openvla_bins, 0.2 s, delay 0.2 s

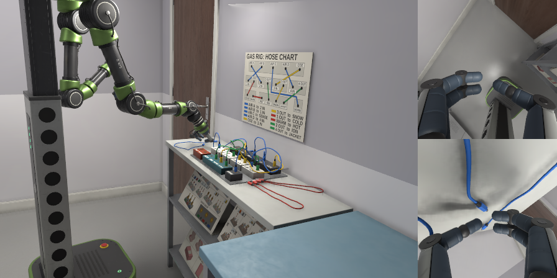R -28 8 1830, 11 60 79, -79 -43 44, 15, tips 0 -17 130, 12 15 131, -12 16 131. L -522 -223 1962, -13 83 55, 86 37 -35, 16, tips 0 17 130, 12 -16 131, -12 -16 130. Base. Camera 1334, 3 -97 -24

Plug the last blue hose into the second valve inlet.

127 134 129 128 127 128 31 128 128 128 128 128 128 128 128 128 128 128 128 128 128 128 33 128 128 128 128 128 128 128 128 128 128 128 128
